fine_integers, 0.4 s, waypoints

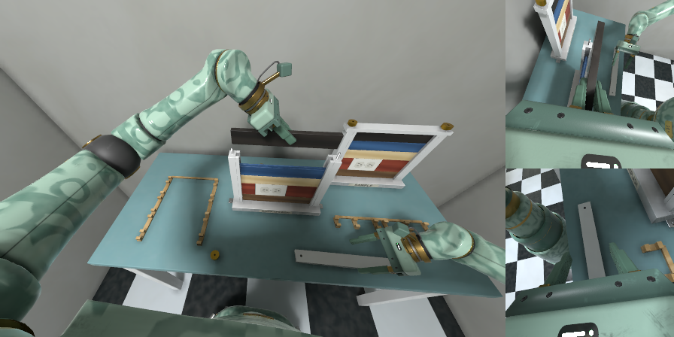R 327 -290 75, -2 71 -71, 100 3 0, 70. L 507 -46 357, 3 -70 -71, -100 -4 0, 13. Base. Camera 141 9 625, 67 8 -74, 12 -99 0
32674,-28999,7533,-17337,-17799,-7114,7026,50726,-4578,35699,18096,-17285,7366,1340,0,0,0

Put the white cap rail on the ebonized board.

32673,-28982,7545,-17334,-17795,-7119,7026,52111,-5398,33425,18113,-17256,7483,0,3,-2,0
